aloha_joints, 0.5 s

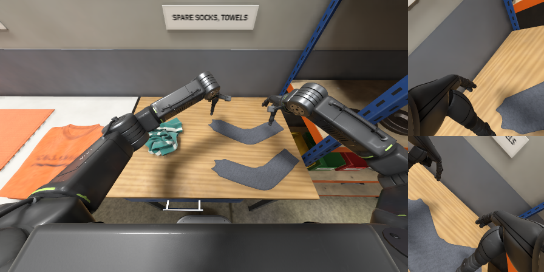R joints 45 62 -45 118 43 -73 48, 532 -270 987, 9 0 -100, 100 0 9, 81, tips 13 -11 103, 20 89 104, 5 90 105, -8 34 56, -18 33 50. L joints 65 7 -67 73 35 -74 45, 621 -49 947, 0 0 -100, -97 25 0, 81, tips 13 11 103, 20 -89 104, 5 -90 105, -9 -34 56, -18 -33 50. Torso joints 745. Base. Head 0 55. Camera 126 -2 1404, 57 0 -82, 0 -100 0
[1.139, 0.124, -1.162, 1.282, 0.603, -1.284, 0.787, 1.00, 0.013, 0.011, 0.103, 0.020, -0.089, 0.104, 0.005, -0.090, 0.105, -0.009, -0.034, 0.056, -0.018, -0.033, 0.050, 0.781, 1.074, -0.785, 2.063, 0.753, -1.275, 0.842, 1.00, 0.013, -0.011, 0.103, 0.020, 0.089, 0.104, 0.005, 0.090, 0.105, -0.008, 0.034, 0.056, -0.018, 0.033, 0.050, 0.745, 0.000, 0.000, 0.000, 0.000, 0.960]

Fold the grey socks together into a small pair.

[1.146, 0.086, -1.240, 1.174, 0.615, -1.183, 0.809, 0.70, 0.013, -0.005, 0.104, 0.020, -0.075, 0.106, 0.005, -0.074, 0.105, -0.009, -0.034, 0.056, -0.017, -0.033, 0.050, 0.785, 1.004, -0.800, 1.824, 0.688, -1.255, 0.868, 0.79, 0.013, 0.002, 0.104, 0.020, 0.076, 0.105, 0.005, 0.078, 0.105, -0.009, 0.033, 0.056, -0.018, 0.033, 0.050, 0.746, 0.000, 0.000, 0.000, -0.003, 0.959]
